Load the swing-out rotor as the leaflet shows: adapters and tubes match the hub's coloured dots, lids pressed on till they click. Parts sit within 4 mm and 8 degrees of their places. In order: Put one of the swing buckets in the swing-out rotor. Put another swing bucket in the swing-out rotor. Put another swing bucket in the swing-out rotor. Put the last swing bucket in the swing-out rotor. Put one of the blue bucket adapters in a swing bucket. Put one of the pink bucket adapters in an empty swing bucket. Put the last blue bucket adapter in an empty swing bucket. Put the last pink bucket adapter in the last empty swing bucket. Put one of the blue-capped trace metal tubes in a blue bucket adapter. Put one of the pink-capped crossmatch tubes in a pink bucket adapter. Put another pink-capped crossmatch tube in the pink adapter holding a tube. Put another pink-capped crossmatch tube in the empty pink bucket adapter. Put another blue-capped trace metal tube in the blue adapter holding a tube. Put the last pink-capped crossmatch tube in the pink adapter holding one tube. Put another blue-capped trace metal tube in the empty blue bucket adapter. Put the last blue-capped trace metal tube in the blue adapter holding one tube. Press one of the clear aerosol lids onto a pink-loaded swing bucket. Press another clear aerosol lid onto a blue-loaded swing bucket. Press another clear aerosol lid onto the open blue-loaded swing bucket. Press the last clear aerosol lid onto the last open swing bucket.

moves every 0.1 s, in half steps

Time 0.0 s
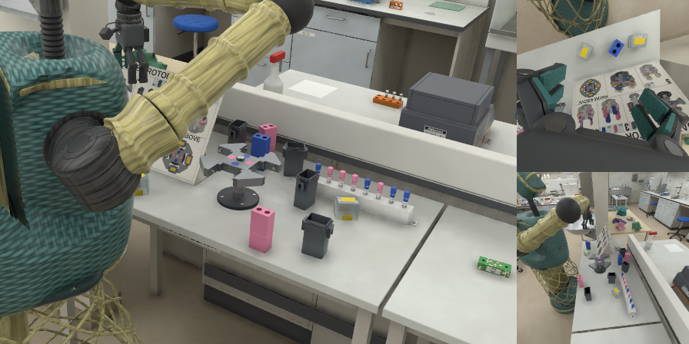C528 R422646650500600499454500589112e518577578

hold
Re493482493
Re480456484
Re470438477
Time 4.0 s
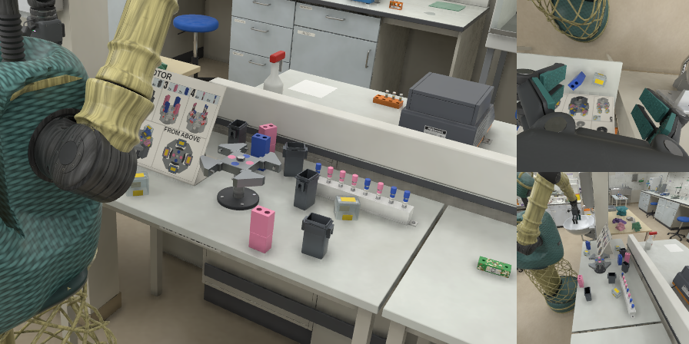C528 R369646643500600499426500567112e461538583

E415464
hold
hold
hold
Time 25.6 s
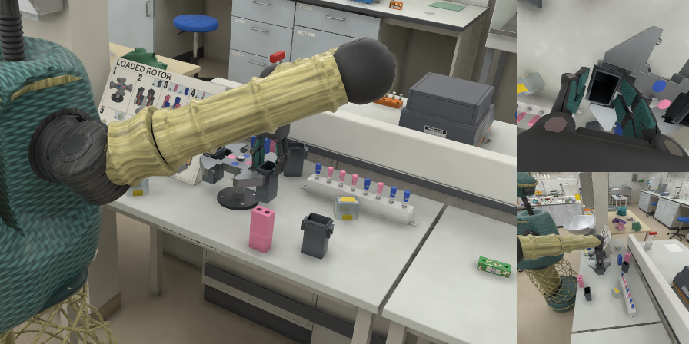C528 R519688617500600500414500550054e548587508

R503458511499508502500
R508468526500514500510
R516480544500522500500
R523488557500530500500
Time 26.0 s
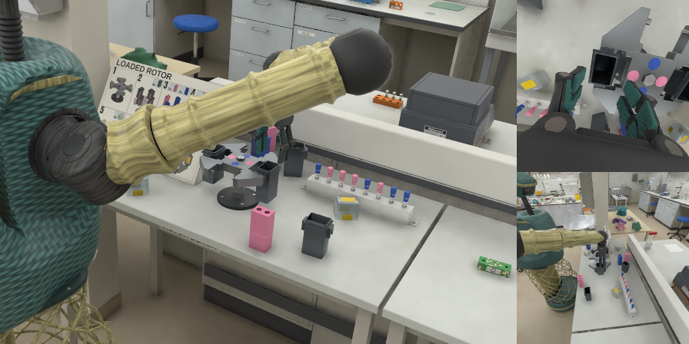C528 R521682623499600500421500561064e546584511

R527496561500534500500
R527500561501536498500
R526502563501536498500
R526502563501534498500e488490562
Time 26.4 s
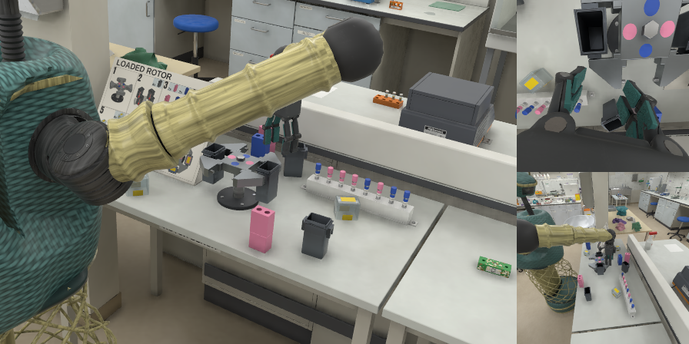C528 R527682637500600500440500580064e545583523

R524506560500532500500
R522508554500530500500
R523512552501530498500
R524514555501532498500
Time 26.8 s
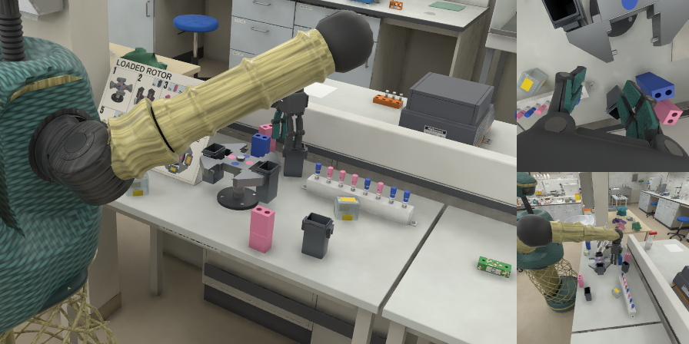C528 R532684649500600499460500591064e542582535

R525516560501534498500
R526518563501534498500
R527518561501534498500
R526518559501534498500
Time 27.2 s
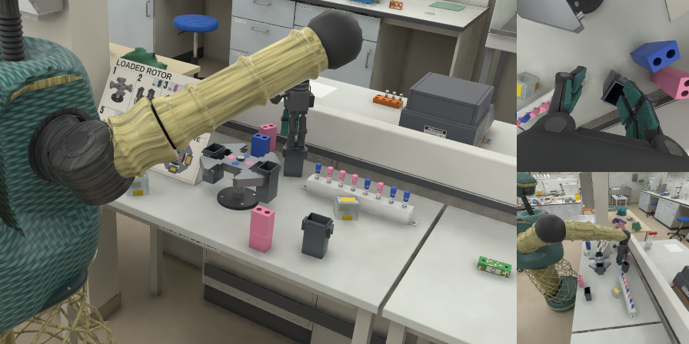C528 R537688662500600499484501599064e540585549

R521514551501530498500
R516512541500524500500e487510543
R513508530503516499500e490506529
R508506518503510499500e495504518
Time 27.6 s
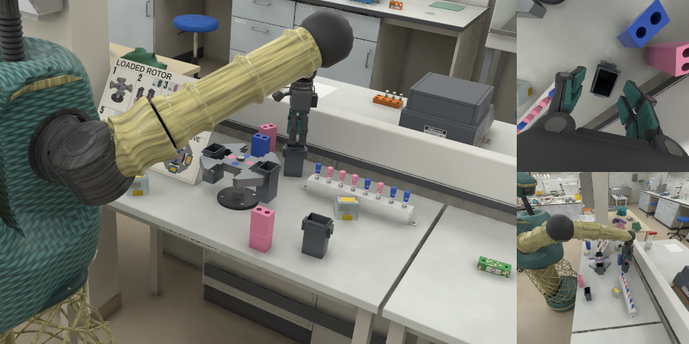C528 R541690670500600500500500600064e537588558

R504502509
hold
hold
hold
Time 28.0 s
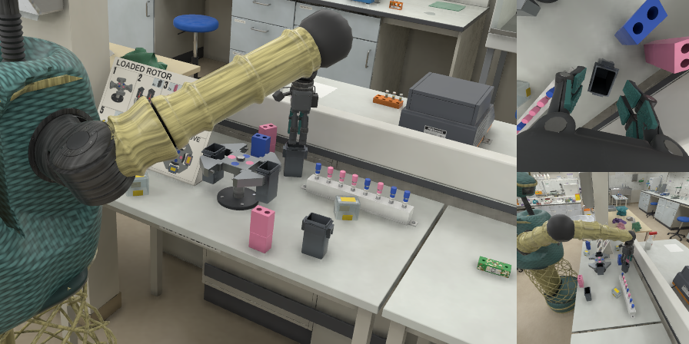C528 R541690671500600500501500600064e537588559

hold
R500514500
R498528499
R498536499
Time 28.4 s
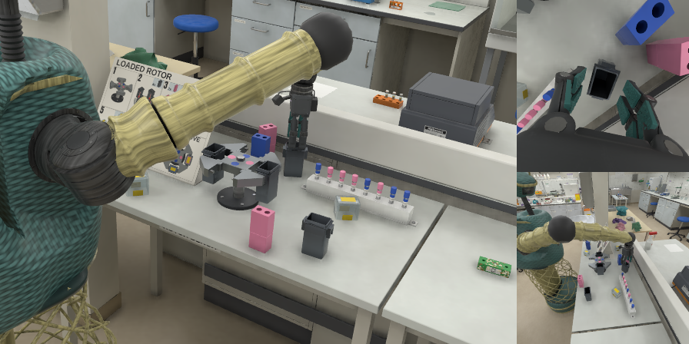C528 R541694671500600500501500600064e538590559

R500534500
R500528500
R498518499
R498508499
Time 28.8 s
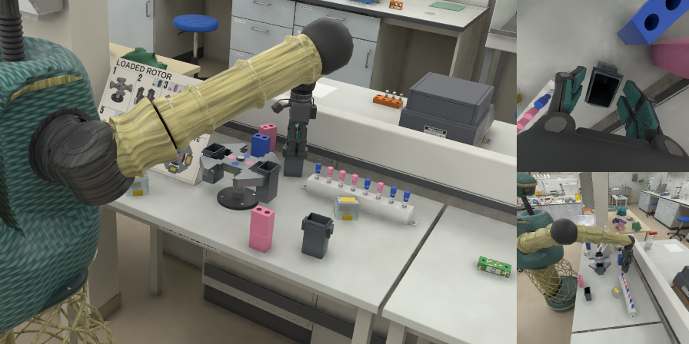C528 R541700671500600500501500600064e538592561

hold
hold
R500498500500500500475
hold
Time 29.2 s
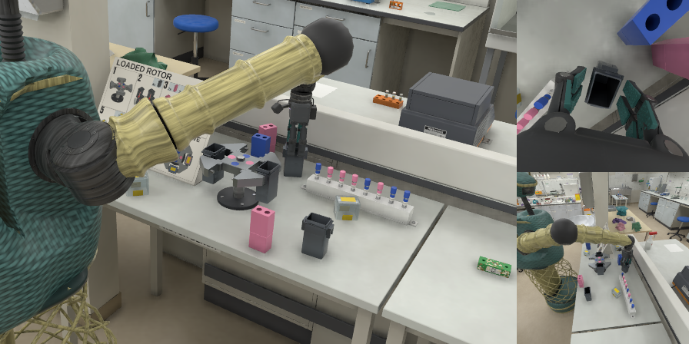C528 R541700671500600500501500600064e538593561

hold
hold
hold
hold
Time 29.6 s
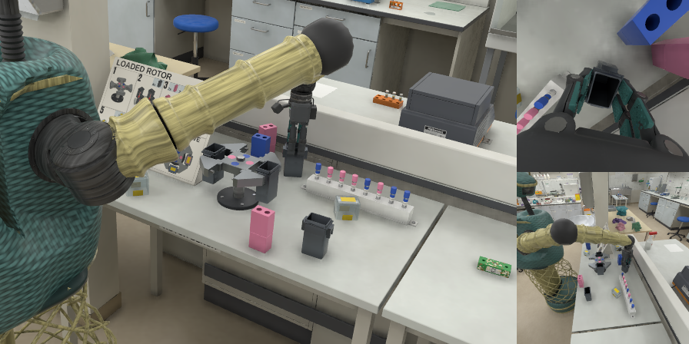C528 R541700671500600500501500600045e538593561

R500500500500500500491
hold
hold
R500482500
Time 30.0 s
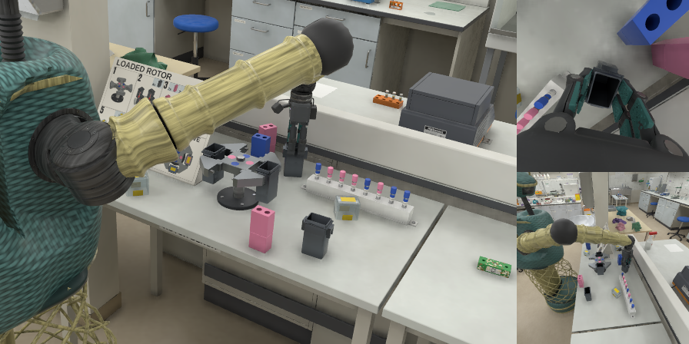C528 R541699671500600500501500600045e538593561

R497460498498502499500
R488434493500506500500
R476418486500510500500
R471408479500514500500e481438469
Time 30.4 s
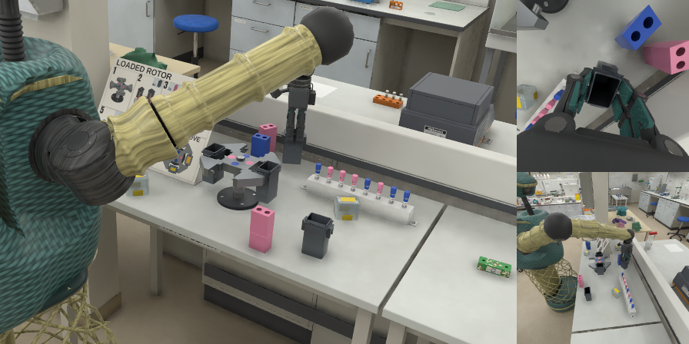C528 R539688669500600500505500600045e537586557

R468406475500516500500
R466410474500516500500
R465420473499518502500
R461440471499520502500
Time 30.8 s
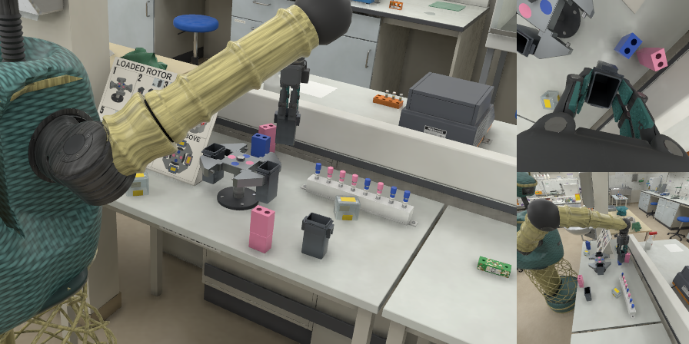C528 R531667663500600500519500598045e533574549

R458456469500520500500
R452472463500522500500
R448480459499526502500e479458472
R448490459499526502500
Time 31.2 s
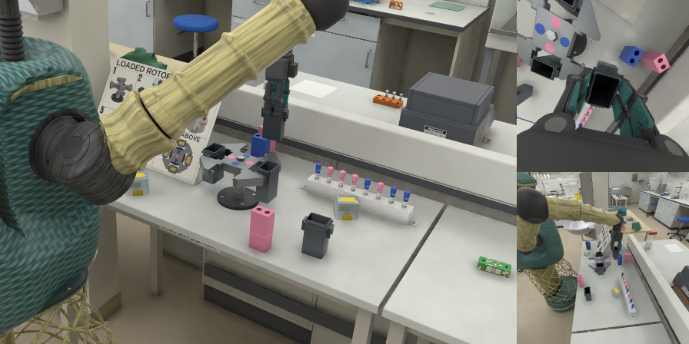C528 R522663656500600500534500594045e530565542

R448496461500524500500
R455502465500522500500
R466508471499518502500
R476514482497512501500
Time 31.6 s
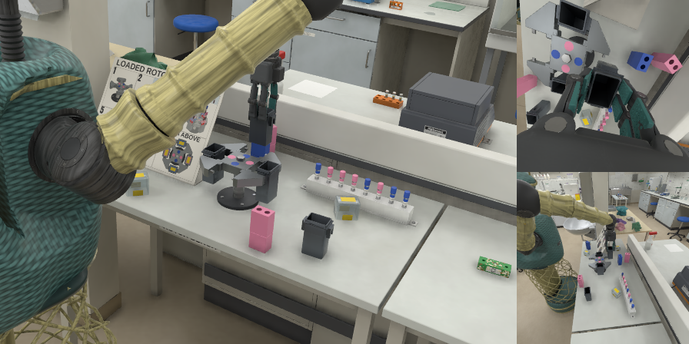C528 R512664647500600500550500587045e527559537

R488514493
R494508499500502500500
hold
hold
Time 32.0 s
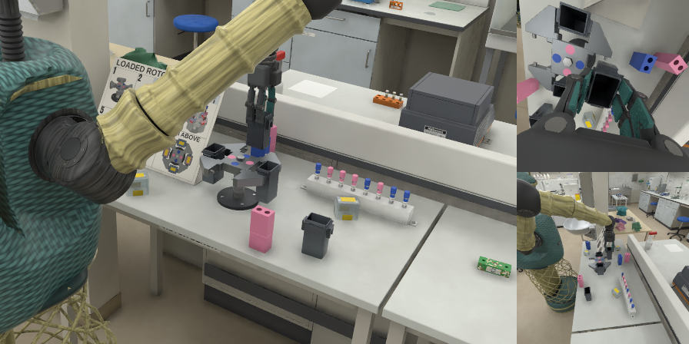C528 R511665647500600500551500586045e526559538

hold
hold
R499502497495500501500
R500510496492500502500
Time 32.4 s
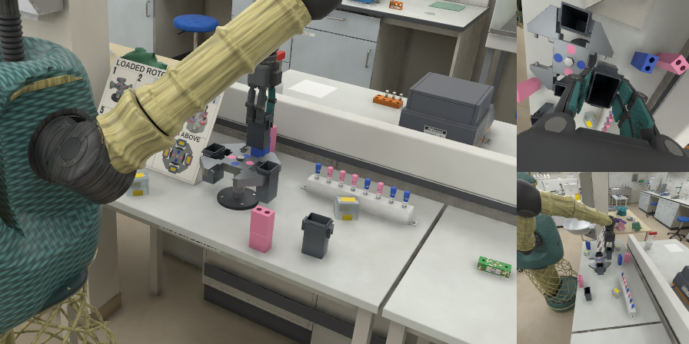C528 R511666646500600497551502586045e526559538

R499524497
R498538499497500501500
R498556499
R500568500e508522526
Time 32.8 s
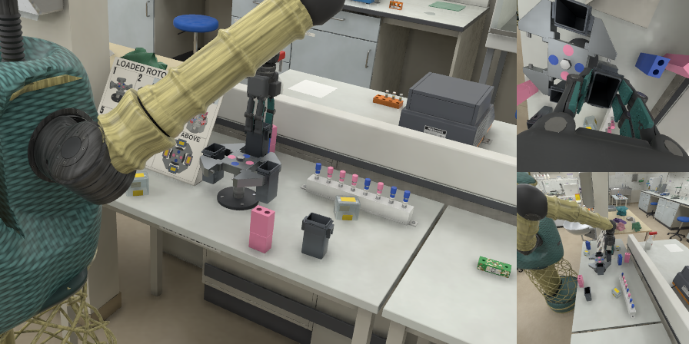C528 R511676646499600496551504586045e528563542

R501570498e506520526
R498560499e506518522
R498546499e505516519
R500536500e505514515
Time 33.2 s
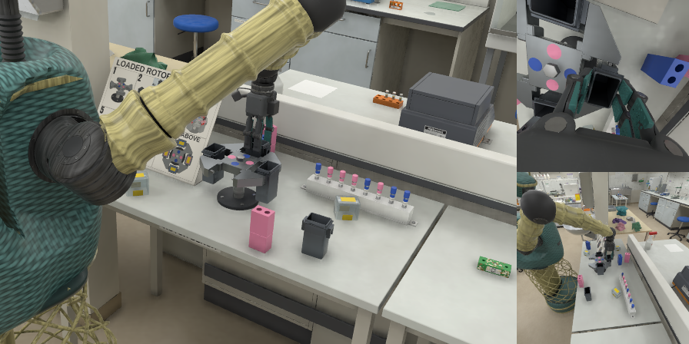C528 R511688646499600496551504586045e529567547

R500522500e505510507
R499514497e502506504
R501506498e501502503
hold
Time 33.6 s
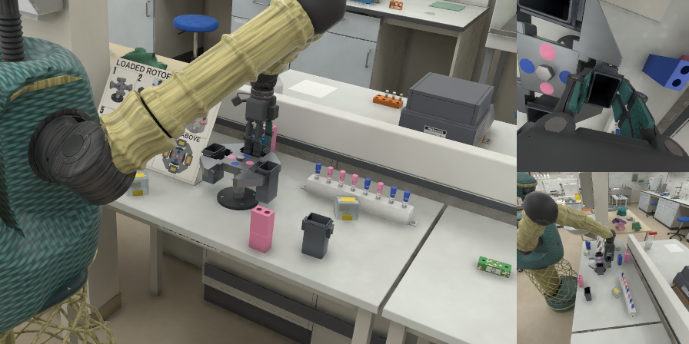C528 R511691646499600496551504586045e530568548

hold
hold
R499500497500502500510
R499498497500502500509
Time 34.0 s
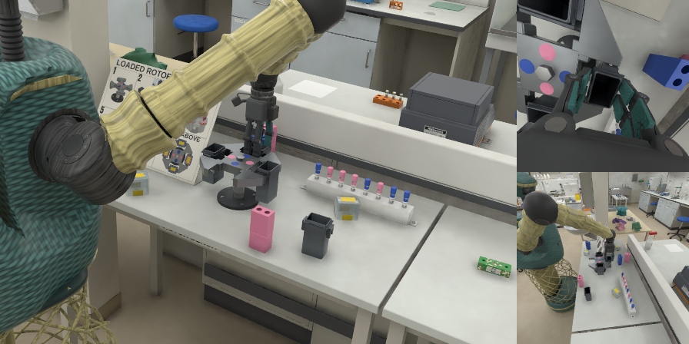C528 R511691646499600496552504585055e530568548

hold
R499498502
hold
hold
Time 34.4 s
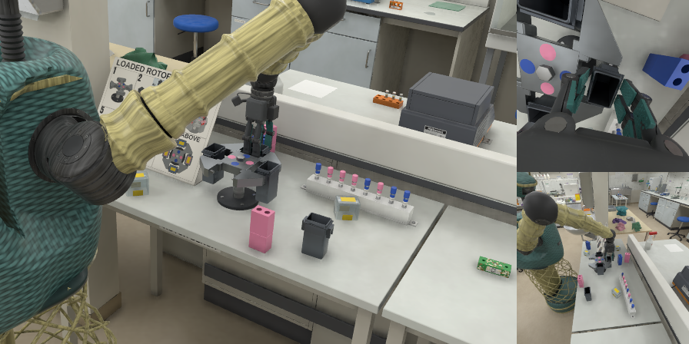C528 R511691646499600496552504585054e530568548

hold
hold
R500480500
R501460498
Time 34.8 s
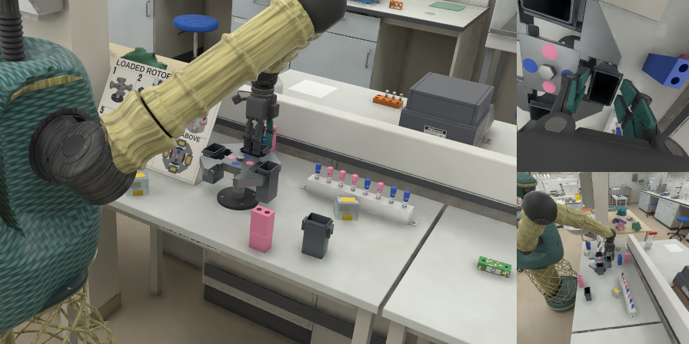C528 R511689646499600496552504585054e530568548

R507456483
R514466464502498501510
R527480437
R540488414502498501500e517492406
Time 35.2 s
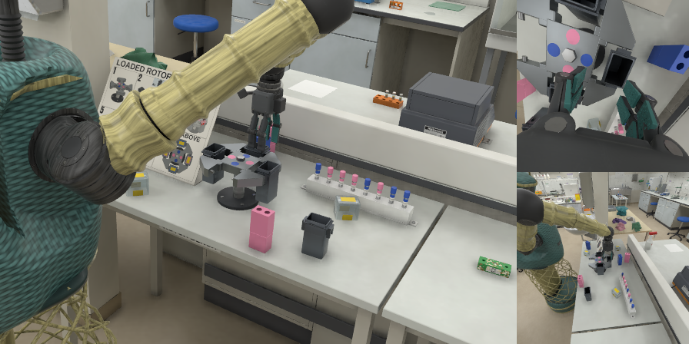C528 R516682636499600497551503586064e531565536

R545496401503496499500
R544498398503496499500
R544502398503496499500
R545504397
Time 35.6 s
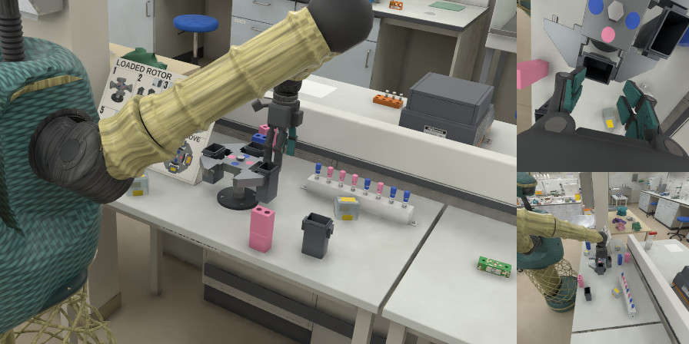C528 R526682615499600500548500588064e536566512

R545506397501498498500e507518387
R546510399
R546514399498496499500
R546520399
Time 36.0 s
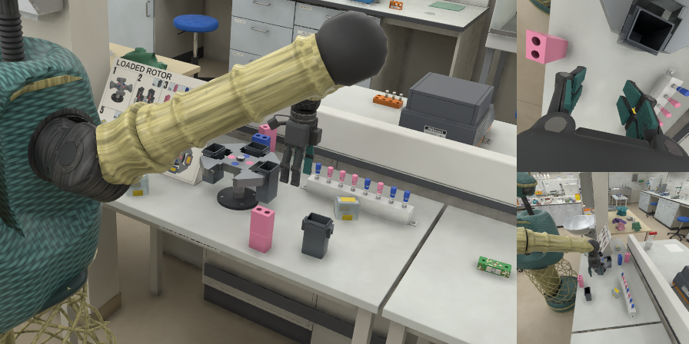C528 R535683596500600501547499588064e538572487

R545522401498496499500
R541522404
R537520415498498499500
R532518428497498501500
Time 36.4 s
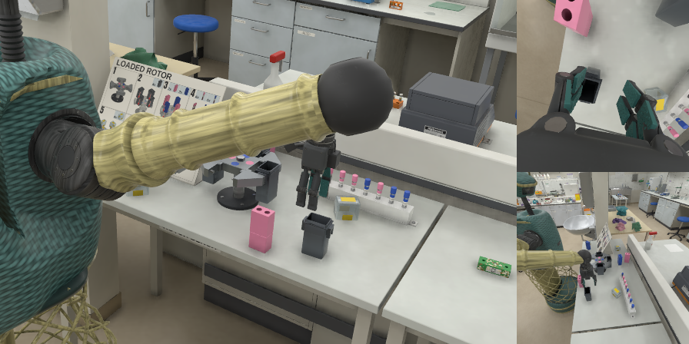C528 R546689573500600501545499589064e537583464

R524512449
R516508468
R508502486
hold
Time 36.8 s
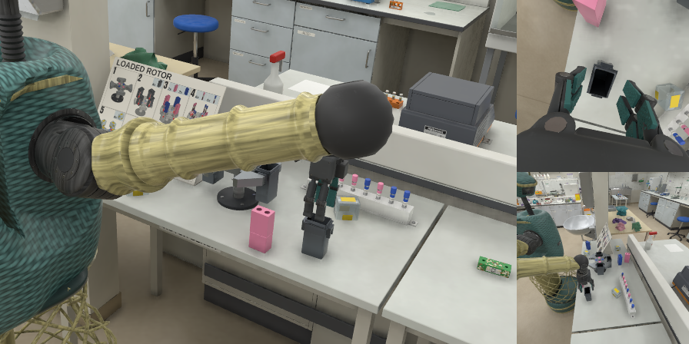C528 R549690567499600500545500590064e536589456

R500498500
hold
hold
hold
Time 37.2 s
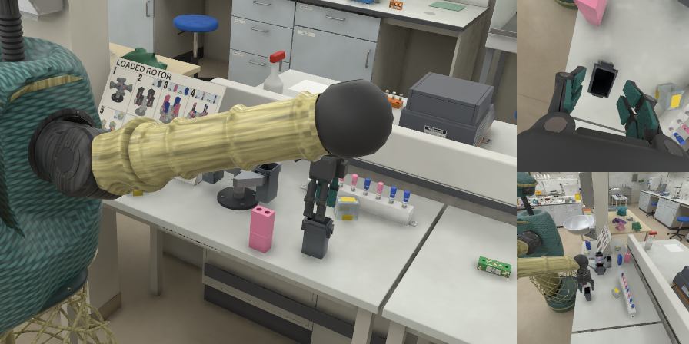C528 R549690567499600500545500590064e536589456

R501514498
R502528497501500498500
R502536497
R499534497
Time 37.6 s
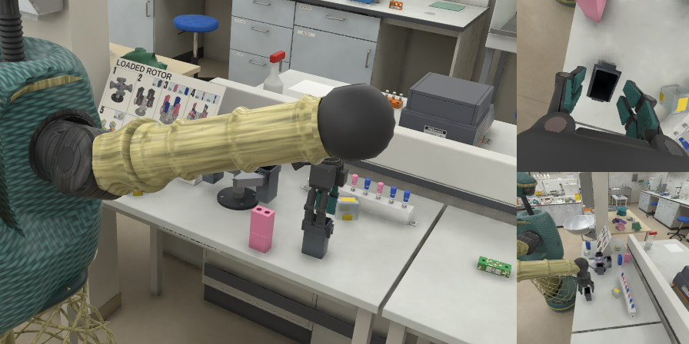C528 R550696566500600500545500590064e537590456

R498526499
R498518499
R500508500
hold
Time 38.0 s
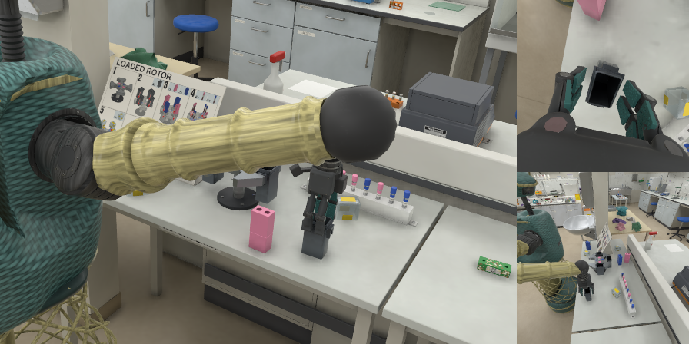C528 R550700566500600500545500589064e538592457

hold
R497498501500500500475
hold
R499500502
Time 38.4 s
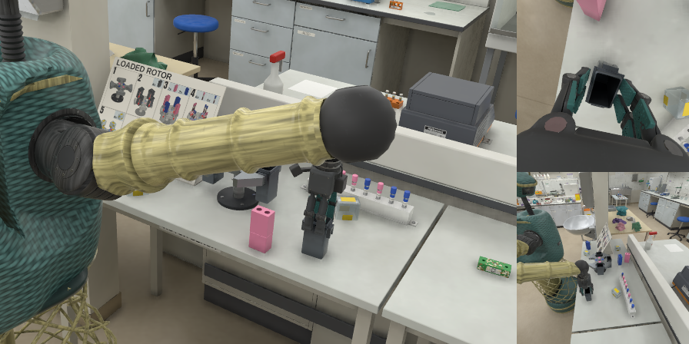C528 R549699566500600500545500589045e538592457

hold
R500500500
hold
R500500500500500500491
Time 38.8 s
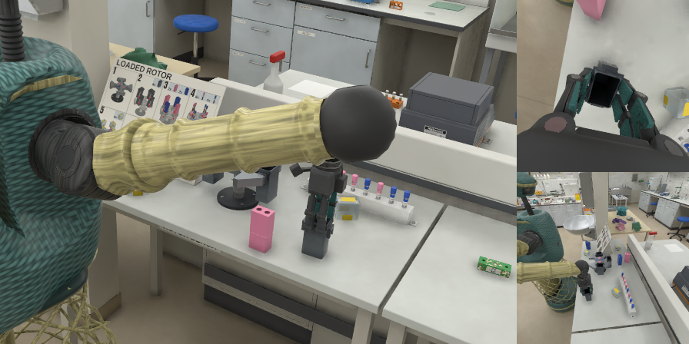C528 R549699566500600500545500589045e538591457

hold
hold
R496480502
R492460507
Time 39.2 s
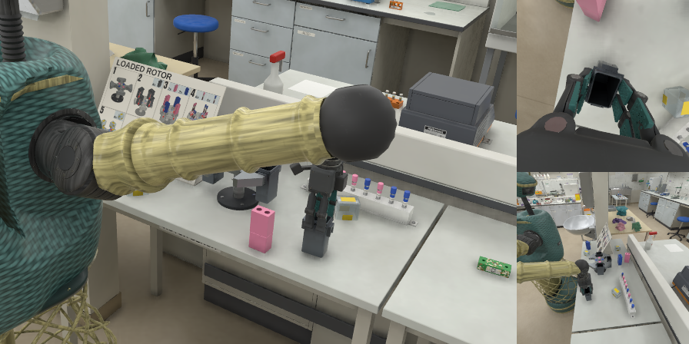C528 R549697567500600500545500589045e538591457

R473440519
R454430532
R441424542500502500500
R435428546
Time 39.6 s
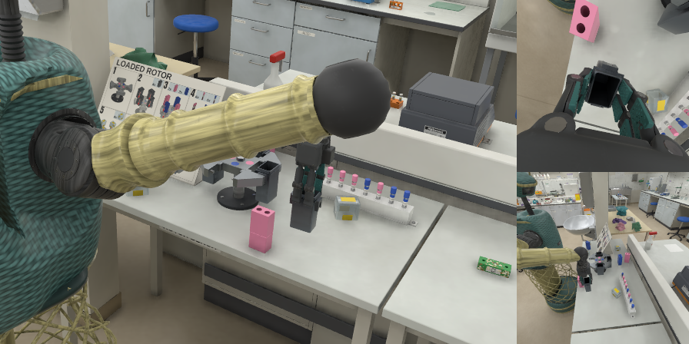C528 R541684572500600500545500589045e535583460

R434430547500502500500
R433428549500502500500
R430428550500504500500
R429434552
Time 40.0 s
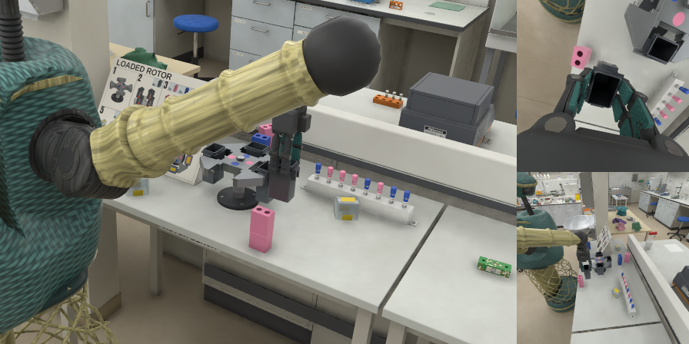C528 R526670582501600500547500588045e531570470

R425450554
R418468559502502501500e479442573
R414482562502504501500e478444584
R413492563e479450589
